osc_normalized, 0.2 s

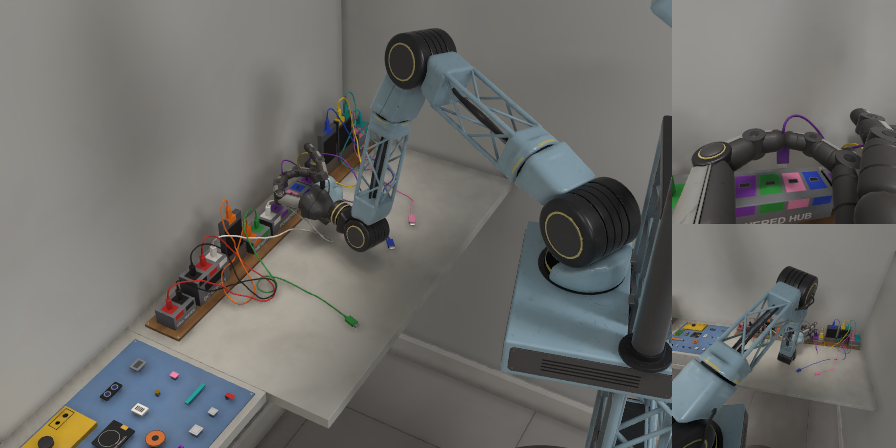R 788 -399 940, 88 -46 11, -47 -88 8, 0, tips 0 -11 159, 30 95 176, 0 8 161, -30 96 175. Base. Camera 122 1434 2290, 22 -76 -61, -96 -27 -2

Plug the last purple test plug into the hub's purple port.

[0.001, 0.048, -0.041, -0.057, 0.044, 0.064, 1.00, 0.000, 0.000, 0.000, 0.000, 0.000, 0.000, 0.000, 0.000, 0.000, 0.000, 0.000, 0.000, 0.000, 0.000, 0.000]
